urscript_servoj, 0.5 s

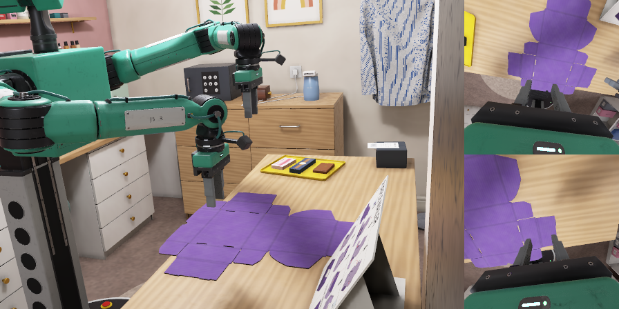R joints 89 37 -95 86 89 -85 49, 657 -222 190, -1 -1 -100, -1 -100 1, 42. L joints 105 22 -98 78 104 -90 55, 663 74 336, 0 0 -100, 0 -100 0, 42. Torso joints 680. Base. Camera 1065 -1133 586, -35 89 -28, 94 34 -8
servoj([1.5550, 0.6472, -1.6562, 1.4980, 1.5612, -1.4900, 0.8604]) # right
rq_move(158) # right
servoj([1.8283, 0.3783, -1.7135, 1.3616, 1.8225, -1.5686, 0.9630]) # left
rq_move(157) # left
set_torso([0.680])
set_base([0.000, 0.000, 0.0000])

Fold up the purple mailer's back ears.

servoj([1.5083, 0.5865, -1.6908, 1.3689, 1.5469, -1.4241, 0.7966]) # right
rq_move(223) # right
servoj([1.6772, 0.5168, -1.8034, 1.3673, 1.7031, -1.4009, 0.8233]) # left
rq_move(222) # left
set_torso([0.678])
